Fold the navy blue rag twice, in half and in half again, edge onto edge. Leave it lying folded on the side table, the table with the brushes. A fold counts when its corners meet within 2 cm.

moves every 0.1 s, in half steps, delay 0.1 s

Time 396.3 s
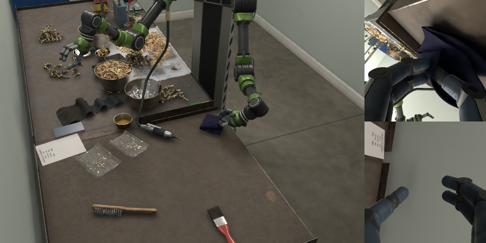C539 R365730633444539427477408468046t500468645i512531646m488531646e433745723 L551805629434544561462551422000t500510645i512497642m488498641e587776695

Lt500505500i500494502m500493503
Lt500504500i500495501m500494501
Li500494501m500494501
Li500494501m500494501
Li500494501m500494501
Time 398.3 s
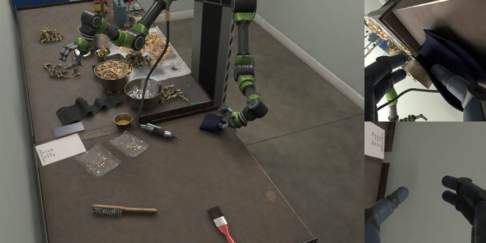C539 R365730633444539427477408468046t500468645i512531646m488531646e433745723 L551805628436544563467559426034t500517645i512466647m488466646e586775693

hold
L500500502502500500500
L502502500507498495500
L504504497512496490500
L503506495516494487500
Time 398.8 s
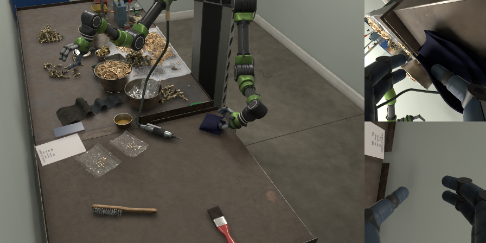C539 R365730633444539427477408468046t500468645i512531646m488531646e433745723 L551806628437543565468562428034t500517645i512466647m488466646e586774692

L503506495518494487500
L505506495518496485500
L507504493516498487500
L506502489512498488500
L508500486508500490500
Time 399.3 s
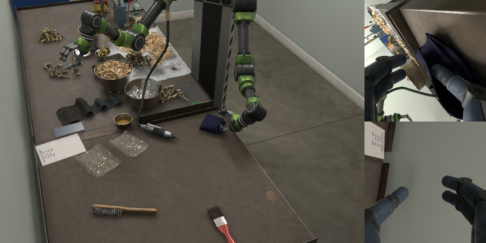C539 R365730633444539427477408468046t500468645i512531646m488531646e433745723 L552807627439541568478574436034t500517645i512466647m488466646e586771687

L508498486507500493500
L508498488505502493500
L505498493
hold
hold
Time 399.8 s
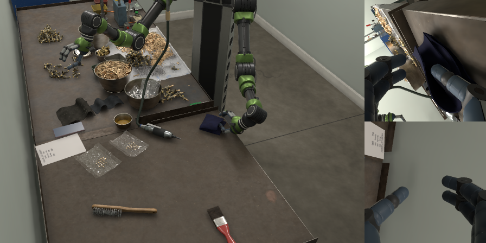C539 R365730633444539427477408468046t500468645i512531646m488531646e433745723 L553807624441541570481577440034t500517645i512466647m488466646e586767682

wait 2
L499498508500498500500
L500496514502496500500
L499496520502496498500
L500496522502496498500
L498496521502496498500
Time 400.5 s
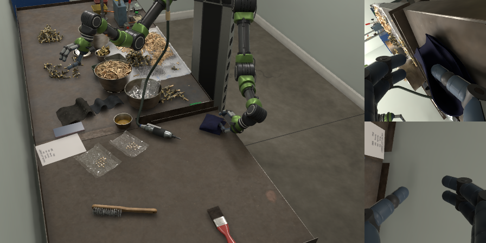C539 R365730633444539427477408468046t500468645i512531646m488531646e433745723 L553807625441541569483578440034t500517645i512466647m488466646e586768684

L496496521
L495494519502496500500
L495494519502496500500
L498496514
hold
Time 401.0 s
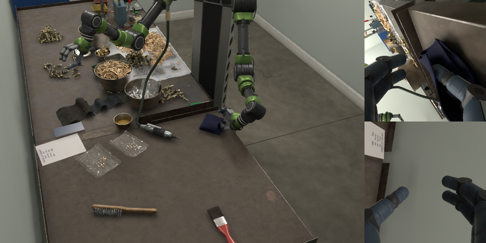C539 R365730633444539427477408468046t500468645i512531646m488531646e433745723 L552806629439541568486579440034t500517645i512466647m488466646e585772689

hold
hold
Lt500499500i500505500m500505500
Li500503501m500503501
Li500508499m500507499
Li500508498m500508498
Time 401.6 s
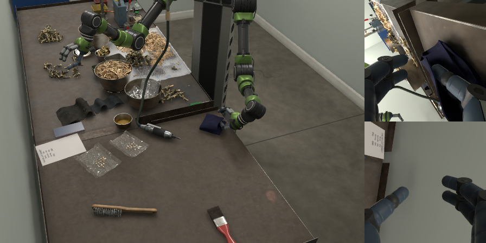C539 R365730633444539427477408468046t500468645i512531646m488531646e433745723 L552806630439540568486579440031t500516645i512469647m488469647e585773690

Li500508498m500508498
Li500506499m500506499
Li500505500m500505500
Li500505500m500505500
Li500505499m500505499
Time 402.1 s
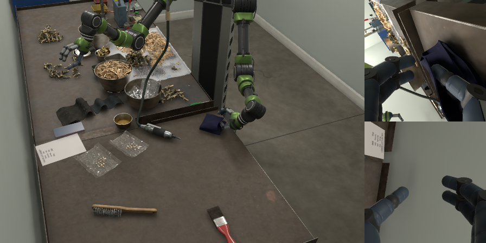C539 R365730633444539427477408468046t500468645i512531646m488531646e433745723 L552806630439540568486579440021t500516645i512479645m488478645e585773689

Li500506499m500506499
Li500506499m500505499
Li500505499m500505499
Li500505499m500505499
Lt500495501i500504501m500503501
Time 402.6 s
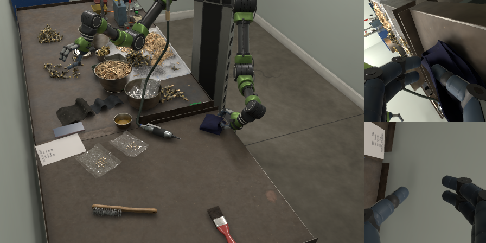C539 R365730633444539427477408468046t500468645i512531646m488531646e433745723 L552806630439540568486579440013t500516645i512487644m488486644e585773689

Lt500492498i500505499m500505499
Lt500491497i500506498m500506498
Lt500490496i500507497m500506498
Lt500492497i500506498m500505498
Lt500493498m500505499
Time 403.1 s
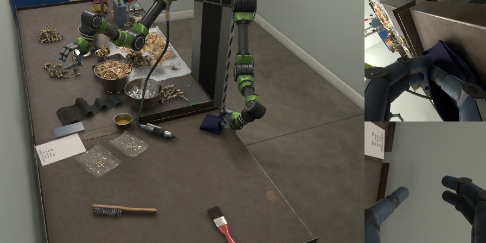C539 R365730633444539427477408468046t500468645i512531646m488531646e433745723 L552806630439540568486579440000t500507644i512493643m488493643e585773689

Li500506498
Lm500506498
hold
Lt500493497
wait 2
Lt500506501i500494502m500493502
Li500493503m500492503
Lt500507501i500493503
Lt500507501i500493502m500493502
Li500494501m500494501
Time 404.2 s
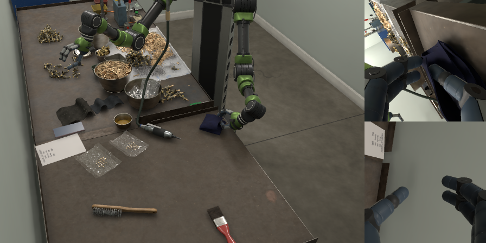C539 R365730633444539427477408468046t500468645i512531646m488531646e433745723 L552806630439540568486579440010t500513645i512487646m488486646e585773689

Li500495500m500494500
Li500495500m500494500
Li500494501m500494501
Li500494501m500493501
Li500494501m500494501
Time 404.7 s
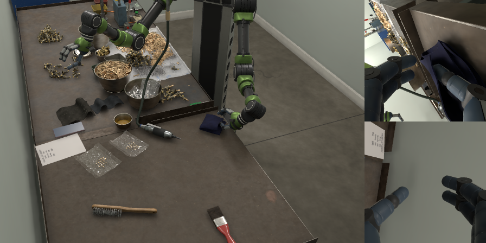C539 R365730633444539427477408468046t500468645i512531646m488531646e433745723 L552806630439540568486579440023t500518646i512478647m488477647e585773689

Li500495500m500494500
Li500495500m500494500
Li500495500m500494500
Li500495500m500495500
Li500495500m500494500
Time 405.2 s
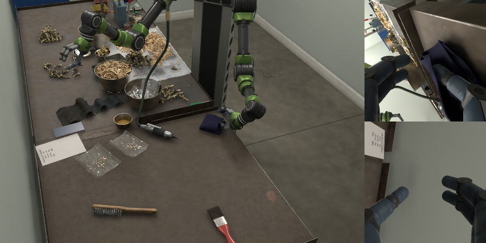C539 R365730633444539427477408468046t500468645i512531646m488531646e433745723 L552806630439540568486579440031t500518646i512471647m488468647e585773689

Li500495500m500494500
Li500495500m500494500
Li500495500m500495500
Li500495499m500497499
Li500495499
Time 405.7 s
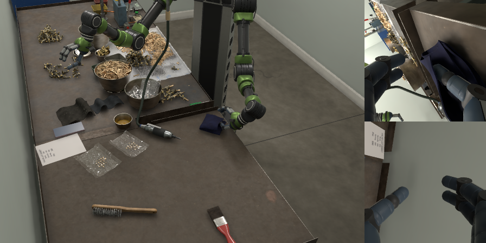C539 R365730633444539427477408468046t500468645i512531646m488531646e433745723 L552806630439540568486579440039t500518646i512464647m488460647e585773689

hold
hold
hold
L501500494i500499500
L504502487
L505502481
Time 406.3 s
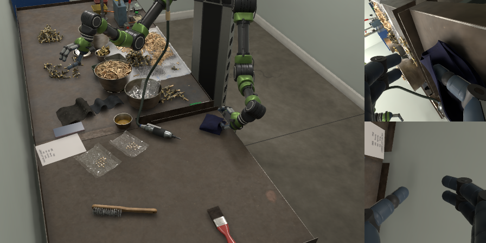C539 R365730633444539427477408468046t500468645i512531646m488531646e433745723 L552806630439540568486579440041t500518646i512460646m488459646e585772689

L506500479
L508498478500502498500
L508498478
L508498478
L508498478498502500500
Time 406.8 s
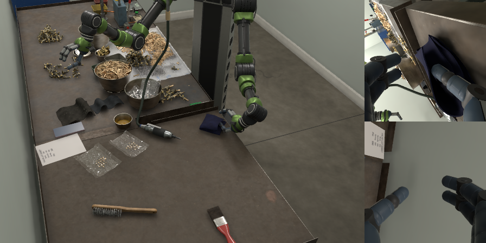C539 R365730633444539427477408468046t500468645i512531646m488531646e433745723 L554807625439540569486579441041t500518646i512459647m488459646e586768684

L509496480
L509494480500502500500
L509494480500502500500
L511494480
L511494480500502500500
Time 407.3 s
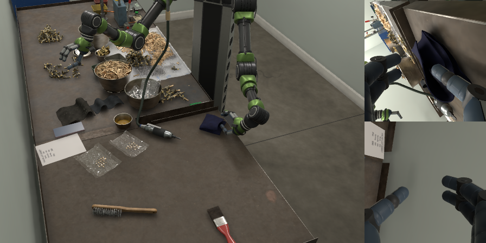C539 R365730633444539427477408468046t500468645i512531646m488531646e433745723 L556806620440540569485579441041t500518646i512459647m488459646e587763678

L509494482
L504496489
hold
hold
L500498502
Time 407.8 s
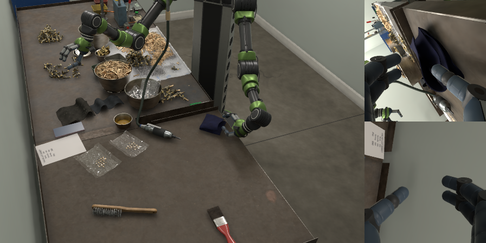C539 R365730633444539427477408468046t500468645i512531646m488531646e433745723 L557806616441540570484579441041t500518646i512459647m488459646e587758674

hold
Lt500498500i500506500m500506500
hold
hold
hold
hold
Li500501500
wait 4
L493498509
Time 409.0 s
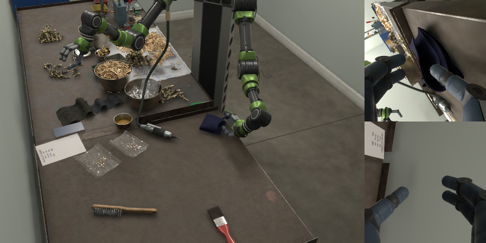C539 R365730633444539427477408468046t500468645i512531646m488531646e433745723 L557806616441540570484579441034t500516646i512465647m488465646e587758674

L487500517
L479502522498498500500
L478502524
L478500526500498500500
L478500526500498500500
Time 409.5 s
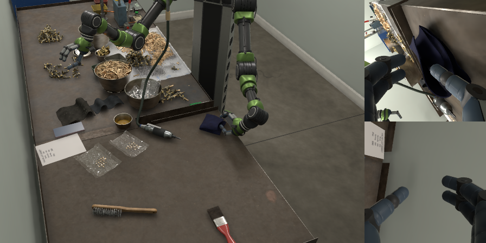C539 R365730633444539427477408468046t500468645i512531646m488531646e433745723 L554806619440541569485579440033t500516646i512465647m488465646e586763677

L480500528
L480498528500496500500
L482496527
L485496529
L484494527
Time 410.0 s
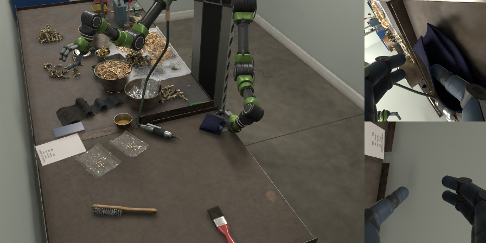C539 R365730633444539427477408468046t500468645i512531646m488531646e433745723 L549806625439541568487579440033t500516646i512465647m488465646e584768684

L486494527
L491494518
hold
hold
hold
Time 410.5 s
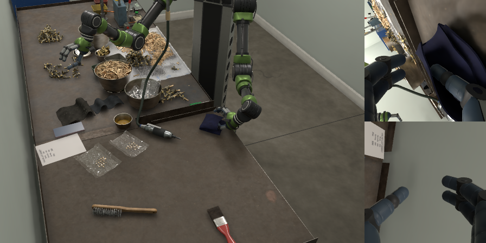C539 R365730633444539427477408468046t500468645i512531646m488531646e433745723 L547806629439541568486579440033t500516646i512465647m488465646e583772688

Li500506500m500505500
Li500503501m500503501
Li500508499m500508499
Li500508499m500508499
Li500508499m500508499
Li500507499m500507499
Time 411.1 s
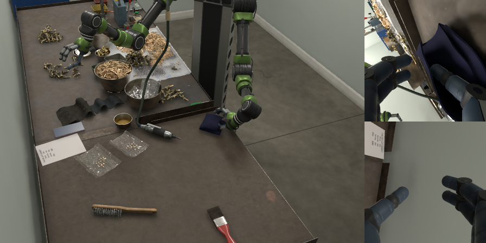C539 R365730633444539427477408468046t500468645i512531646m488531646e433745723 L547806629439541568486579440025t500516646i512474646m488474646e583772688

Li500507499m500506499
Li500507499m500506499
Li500506499m500506499
Li500506499m500506499
Li500506499m500506499
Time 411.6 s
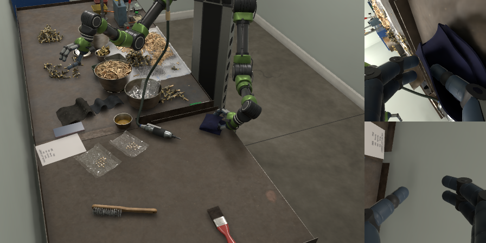C539 R365730633444539427477408468046t500468645i512531646m488531646e433745723 L547806629439541568486579440016t500516646i512484645m488483645e583772688

Li500506499m500505499
Li500506499m500505499
Li500506498m500505499
Lt500491497i500506498m500505499
Li500506498m500505499
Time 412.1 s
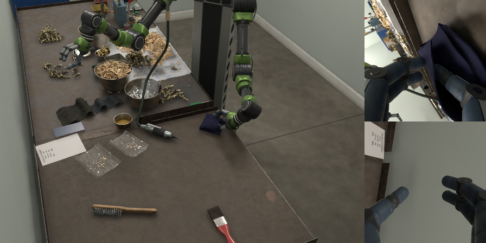C539 R365730633444539427477408468046t500468645i512531646m488531646e433745723 L547806629439541568486579440007t500515646i512492643m488490643e583772688

Lt500492498i500505499m500505499
Lt500493498i500505498m500505498
Lt500492498i500506498m500506498
Lt500492497
Lt500491497m500506498
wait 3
L500492502495502505500
L500488502489504508500
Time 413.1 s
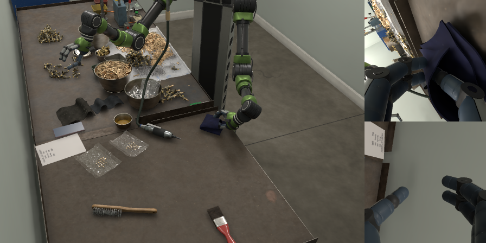C539 R365730633444539427477408468046t500468645i512531646m488531646e433745723 L547806629439541568486579440000t500508645i512494643m488495643e583772688

L503484504486504513500
L503486504484504513500
L503490504484504513500
L502494502484504513500
L502494502484504515500
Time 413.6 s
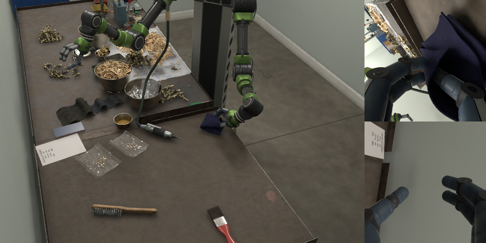C539 R365730633444539427477408468046t500468645i512531646m488531646e433745723 L547803629438543565478570433000t500508645i512494643m488495643e584773691

L503496504484506515500
L503496504484506515500
L503496504484504515500
L502494502484504515500
L502496502486504513500
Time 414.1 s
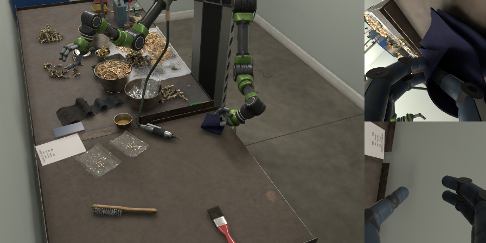C539 R365730633444539427477408468046t500468645i512531646m488531646e433745723 L548803629435543563468559426000t500508645i512494643m488495643e585775693

L502496502489504508500
L501498504495502505500
L500498502
hold
hold
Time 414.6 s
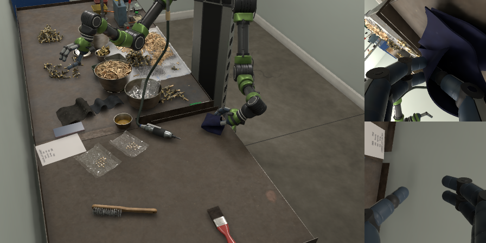C539 R365730633444539427477408468046t500468645i512531646m488531646e433745723 L548802629434544561463553423000t500508645i512494643m488495643e586776695

L500500502505498495500
L498500502510496490500
L498500502514496487500
L498500500516496487500
L498500500516496485500
L498500500514496485500
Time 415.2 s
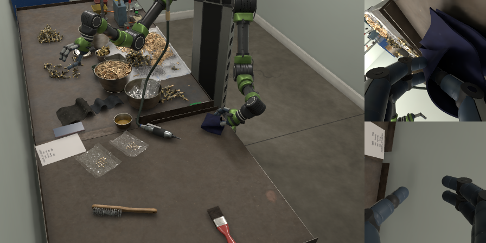C539 R365730633444539427477408468046t500468645i512531646m488531646e433745723 L548803629436543563469561427000t500508645i512494643m488495643e585775693

L498500502514496485500
L498502502516494485500
L498502500516494487500
L500502500516494487500
L500504500516496487500
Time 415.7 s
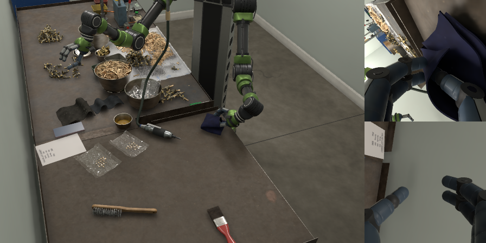C539 R365730633444539427477408468046t500468645i512531646m488531646e433745723 L547803629438542566479572434000t500508645i512494643m488495643e584773691

L500504500514496487500
hold
hold
hold
L500498502502500500500t500506501i500492503m500492503
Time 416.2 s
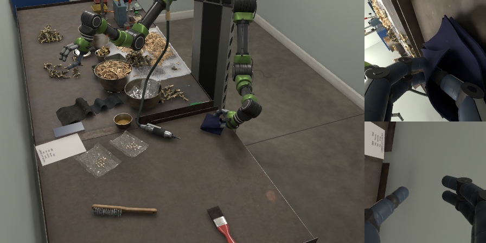C539 R365730633444539427477408468046t500468645i512531646m488531646e433745723 L547804629439541568486579440000t500508645i512494643m488495643e583772688

Li500494502m500494502
Lt500506500i500493502m500493502
Lt500504500i500494501m500494501
Li500494501m500494501
Li500494501m500494501
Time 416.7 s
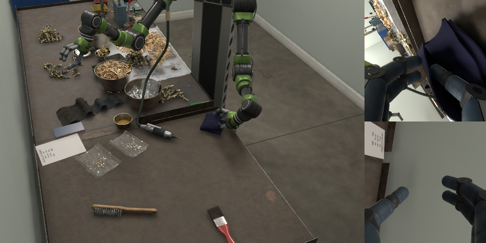C539 R365730633444539427477408468046t500468645i512531646m488531646e433745723 L547804629439540568486579441012t500515645i512486646m488487645e583771688

Li500494501m500493501
Li500494501m500493501
Li500494501m500493501
Li500494500m500493501
Li500494500m500494500
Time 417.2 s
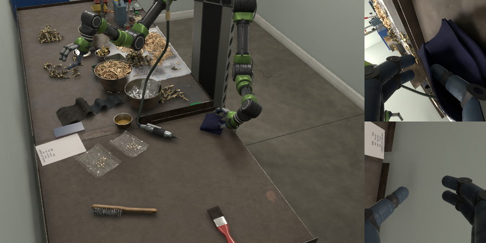C539 R365730633444539427477408468046t500468645i512531646m488531646e433745723 L547804629439540568486579441021t500516645i512477647m488477647e583771688

Li500494500m500494500
Li500494500m500494500
Li500495500m500494500
Li500494500m500494500
Li500494500m500494500
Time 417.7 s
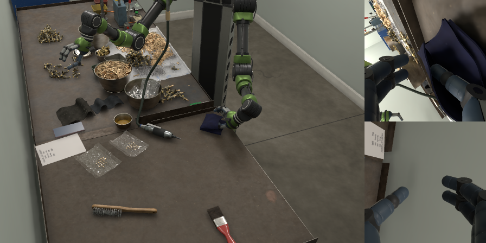C539 R365730633444539427477408468046t500468645i512531646m488531646e433745723 L547804629439540568486579441030t500516645i512469647m488468647e583771688

Li500494500m500494500
Li500494500m500494500
Li500495499
hold
Li500498500m500498500
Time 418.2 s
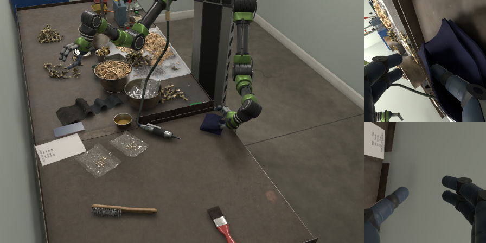C539 R365730633444539427477408468046t500468645i512531646m488531646e433745723 L547804629439540568486579441038t500516645i512460647m488461647e583771688

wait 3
L502506502
L504514497
L509514492
L512510486
L513506483
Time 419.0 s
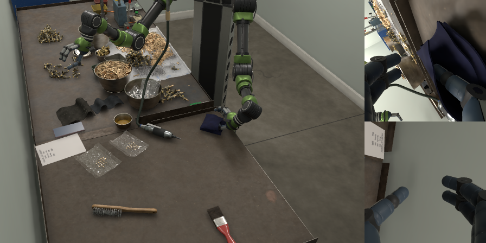C539 R365730633444539427477408468046t500468645i512531646m488531646e433745723 L548806628439540568486579441039t500516645i512459647m488459647e583771687

L513502481
L515500481
L515498481
L515498481498502500500
L515498481
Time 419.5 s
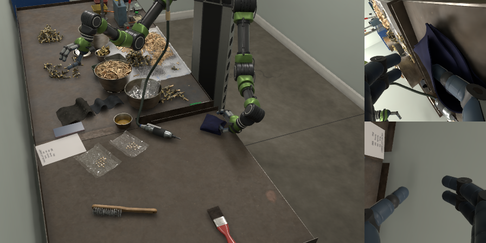C539 R365730633444539427477408468046t500468645i512531646m488531646e433745723 L551807624439540568486579441039t500516645i512459647m488459647e585767683

L515498483
L515496483500502500500
L515494483
L515492481500504500500
L515494483
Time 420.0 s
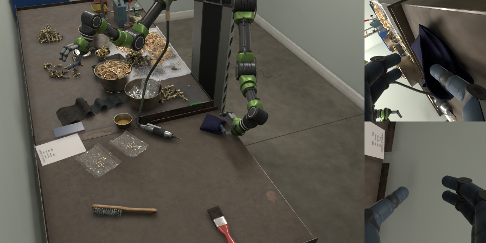C539 R365730633444539427477408468046t500468645i512531646m488531646e433745723 L554807619440540569485579441039t500516645i512459647m488459647e586763678

L516494485
L511496492
hold
hold
L500498502
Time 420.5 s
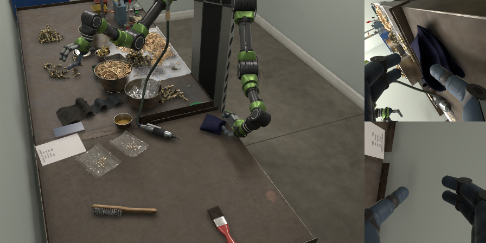C539 R365730633444539427477408468046t500468645i512531646m488531646e433745723 L557806616441540570484579441039t500516645i512459647m488459647e587758674

hold
L500496500500502498500t500515501i500509500m500509500
L505484493497502494500t500526500i500501500m500500499
L508468488494504491500t500529500i500493500m500493500
L510456486489504484500t500519499
L508452490486504478500
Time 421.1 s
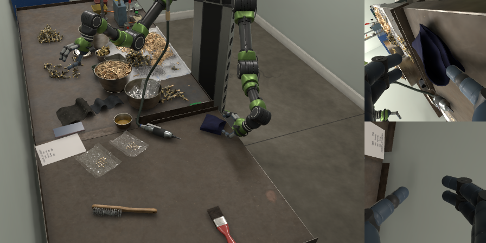C539 R365730633444539427477408468046t500468645i512531646m488531646e433745723 L558803614444544570486578439067t500542646i512458647m488458647e587758673

L504460499481500473500
L499470508479498471500
L495478515476496470500
L495480517476496470500
L495482517474496470500
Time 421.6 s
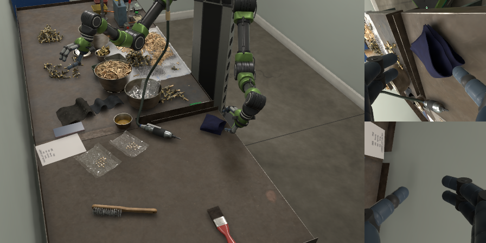C539 R365730633444539427477408468046t500468645i512531646m488531646e433745723 L558796614455565561503569428076t500547645i512454647m488454647e584763678

L497482517476496470500
L495482517476496470500
L495482517476496470500
L494490523475494472500
L495496529473494474500
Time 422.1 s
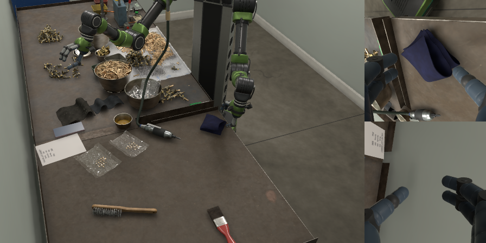C539 R365730633444539427477408468046t500468645i512531646m488531646e433745723 L558793617470584545520552417076t500547645i512454647m488454647e578770686

L496504535472494477500
L494506538470494477500
L495508539468494477500
L495508539468494477500
L495510539468494479500
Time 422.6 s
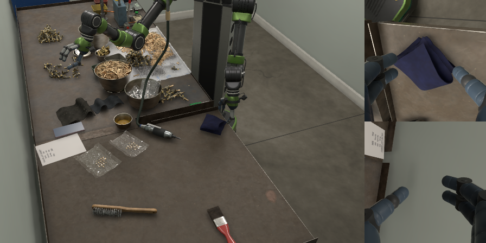C539 R365730633444539427477408468046t500468645i512531646m488531646e433745723 L557794624485596522531526409076t500547645i512454647m488454647e575778700

L497510539470494479500
L498508535472496480500
L499506529479496483500
L499504518486498490500
L500502510
